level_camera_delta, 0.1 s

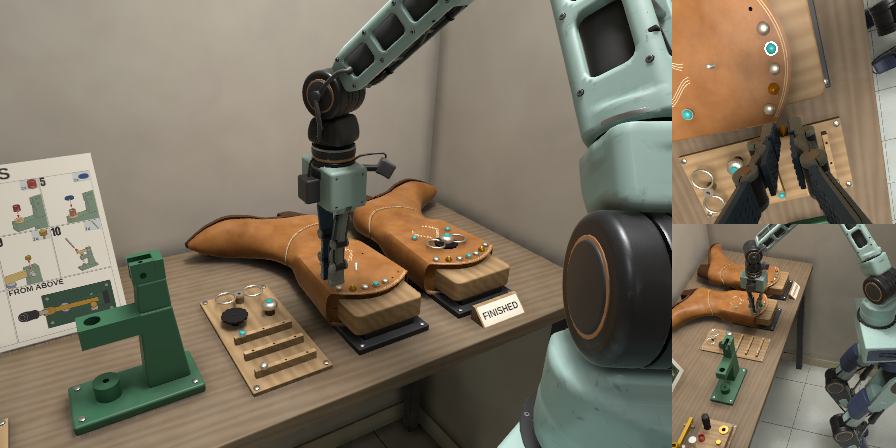R -6 420 736, -1 100 1, 48 1 -87, 12. Base. Camera 1345, 0 42 91, 100 0 0

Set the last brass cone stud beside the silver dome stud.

R546500527500500500488
